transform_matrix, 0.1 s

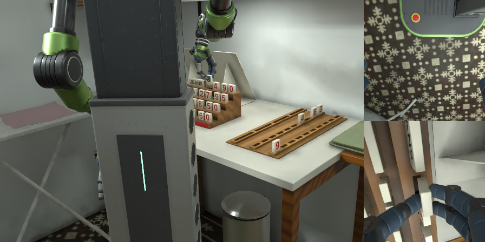R 661 -70 1033, 20 -18 -96, 76 -59 27, 5, tips 0 -10 144, 12 13 146, -12 13 146. L 92 221 773, 2 0 -100, -100 9 -2, 126, tips 0 75 145, 12 -74 147, -12 -74 147. Base. Camera -996 -288 1398, 92 20 -33, 19 -98 -7
right matrix: 0.613 0.765 0.197 0.661 0.789 -0.586 -0.182 -0.070 -0.023 0.267 -0.963 1.033; gripper: 0.005; thumb: 0.000 -0.010 0.144; index: 0.012 0.013 0.146; middle: -0.012 0.013 0.146
left matrix: -0.093 -0.995 0.025 0.092 -0.996 0.093 -0.005 0.221 0.003 -0.025 -1.000 0.773; gripper: 0.126; thumb: 0.000 0.075 0.145; index: 0.012 -0.074 0.147; middle: -0.012 -0.074 0.147
base: 0.000 0.000 0.000

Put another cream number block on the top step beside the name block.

right matrix: 0.610 0.782 0.128 0.661 0.790 -0.588 -0.172 -0.069 -0.059 0.206 -0.977 1.025; gripper: 0.000; thumb: 0.000 0.017 0.129; index: 0.012 -0.012 0.134; middle: -0.012 -0.012 0.134
